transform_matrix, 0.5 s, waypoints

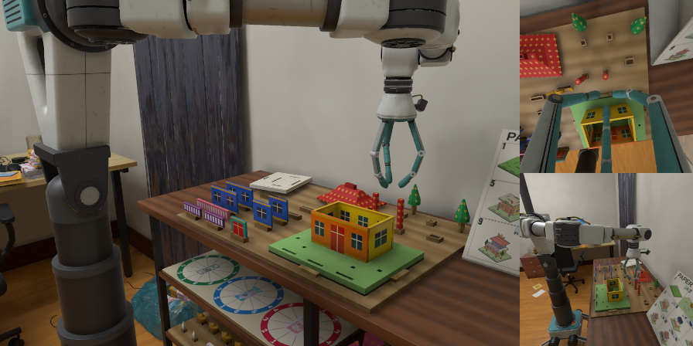R 618 -264 151, -1 1 -100, -65 -76 0, 28, tips 0 -20 200, 17 10 199, -17 10 200. Base. Camera -210 -776 432, 62 74 -26, 76 -65 -4
matrix: 0.762 -0.648 -0.006 0.618 -0.647 -0.762 0.011 -0.264 -0.012 -0.004 -1.000 0.151; gripper: 0.028; thumb: 0.000 -0.020 0.200; index: 0.017 0.010 0.199; middle: -0.017 0.010 0.200
base: 0.000 0.000 0.000

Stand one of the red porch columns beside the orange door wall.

matrix: 0.869 -0.494 -0.001 0.655 -0.494 -0.869 -0.002 -0.267 0.001 0.002 -1.000 0.124; middle: -0.018 0.010 0.199
